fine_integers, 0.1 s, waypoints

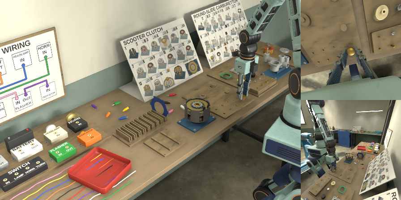R 354 -236 859, 1 0 -100, -19 -98 0, 28. Base. Camera -227 1211 1778, 52 -67 -53, -80 -60 -2
35405,-23597,85942,31266,-2930,127,2842,0,0,0

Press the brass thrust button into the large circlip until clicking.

35405,-23597,86942,31232,-2927,10,1993,50,41,0
